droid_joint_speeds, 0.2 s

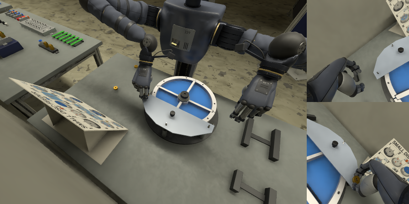R joints 116 25 -111 124 66 -66 92, 457 -13 134, -1 1 -100, 97 26 -1, 17, tips 15 31 124, 23 64 125, 6 63 125, -10 43 56, -22 42 51. L joints 109 85 -81 125 83 -83 41, 440 350 242, 0 0 -100, -100 0 0, 31, tips 15 -24 124, 24 -70 126, 6 -70 125, -10 -40 66, -22 -39 59. Torso joints 602. Base. Camera 815 230 641, -52 -30 -80, -51 86 1

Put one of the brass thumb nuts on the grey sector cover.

[0.00, -0.64, 0.09, -0.31, 0.45, -1.13, 1.70, 0.97, 0.000, 0.000, 0.000, 0.000, 0.000, 0.000, 0.000, 0.000, 0.000, 0.000, 0.000, 0.000, 0.000, 0.000, 0.000, 0.00, 0.00, 0.00, 0.01, -0.01, 0.00, 0.01, 0.68, 0.000, 0.000, 0.000, 0.000, 0.000, 0.000, 0.000, 0.000, 0.000, 0.000, 0.000, 0.000, 0.000, 0.000, 0.000, 0.004, 0.000, 0.000, 0.00]
